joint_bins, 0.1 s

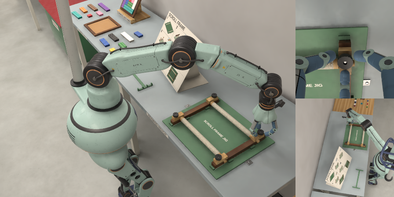R joints 46 64 49 4 64 75, 470 -491 65, 0 0 -100, -53 -85 0, 36, tips 0 -26 147, 22 13 146, -22 13 146. Torso joints 314. Base. Camera -298 -1018 1047, 33 67 -66, 86 -51 -10

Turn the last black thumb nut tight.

128 122 132 128 130 128 91 128 121 128 134 132 128 122 132 128 128 128 128 128
